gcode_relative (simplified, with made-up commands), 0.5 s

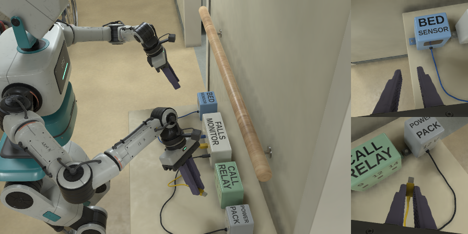R 559 -350 83, 33 -27 -90, -63 -77 0, 15. L 526 172 121, 42 2 -91, 4 -100 0, 32. Base. Camera 487 -1132 1026, 2 77 -64, 100 -6 -4

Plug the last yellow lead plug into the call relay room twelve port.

T1 G91 G1 X1.6 Y26.6 Z-5.1 A-0.3 B-0.1 C20.5 S0.0
